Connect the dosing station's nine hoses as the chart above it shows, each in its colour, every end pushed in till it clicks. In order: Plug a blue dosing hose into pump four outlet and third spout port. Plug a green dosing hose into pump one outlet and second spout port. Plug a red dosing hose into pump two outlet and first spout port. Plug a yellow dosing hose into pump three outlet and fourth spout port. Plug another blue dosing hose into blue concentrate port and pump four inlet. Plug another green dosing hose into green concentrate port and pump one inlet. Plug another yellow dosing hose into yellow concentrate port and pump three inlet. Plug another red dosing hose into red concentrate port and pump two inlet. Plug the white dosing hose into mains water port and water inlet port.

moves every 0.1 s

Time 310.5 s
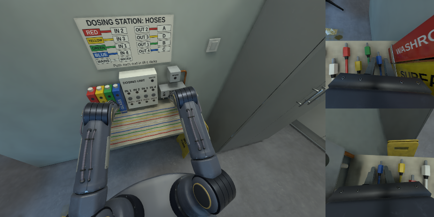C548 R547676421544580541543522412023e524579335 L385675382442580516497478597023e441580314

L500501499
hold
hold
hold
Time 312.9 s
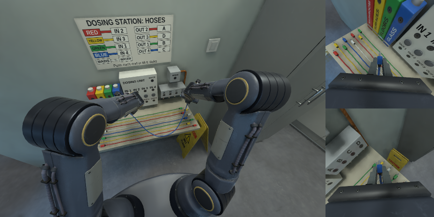C547 R548634393518580558589512456014e551541297 L441634367455578543556488582014e458543278

R492505496499483497500 L552507507498518501500
R489509503499483498500 L551513510498518501500
R488510510498483498500 L552516512497518502500
R487509514498483497500 L550517512497518502500
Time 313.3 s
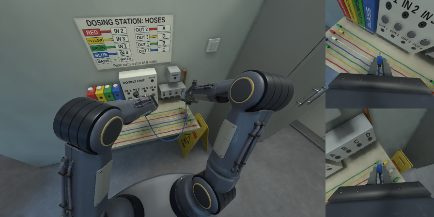C547 R544638395505581559598507482014e556542299 L467639372466579551578494562014e465547281

R487508515499483497500 L547518514498518501500
R486507516499483497500 L542518518498518501500e507517521
R487507516499484498500 L532517526498518501500
R486508516499483498500 L523518535498517501500
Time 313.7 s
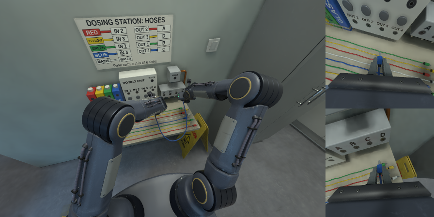C547 R538642403494582557600503507014e561547307 L484648382479580556592497539014e469554289

R487507518499485498500 L513518541498515501500
R488506519499488498500 L506516543498513501500
R489505520500492498500 L499511539499510501500
R491504520500495499500 L496507532500506500500
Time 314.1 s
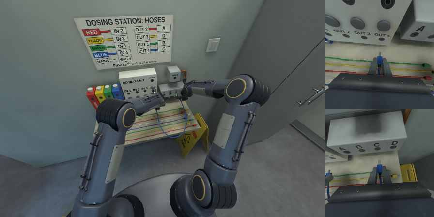C548 R533645411487583555597500523014e564555315 L486654399487582556597500523014e465566303

R494502515 L495503521501503500500
R497500508 L496501511
R499498503 L498499504
R499499500
